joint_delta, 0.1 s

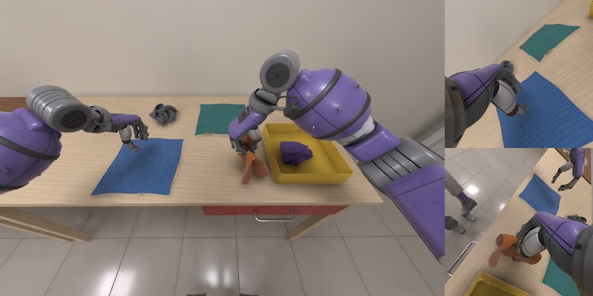R joints 90 30 -53 104 79 -101 -26, 463 -81 958, 0 -34 -94, 0 94 -34, 0, tips 16 42 122, 22 57 124, 5 57 124, -13 53 122. L joints 62 62 -30 115 54 -73 28, 520 279 934, 1 0 -100, -99 17 -1, 34, tips 15 -22 124, 21 -71 125, 4 -72 125, -12 -72 122. Torso joints 412. Base. Head 0 48. Camera 172 0 1291, 67 0 -74, 0 -100 0

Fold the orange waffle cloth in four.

Rt501509497i499492497m499498499r500501500 Lt501500500i500500500m500500500r500501500 B500500500
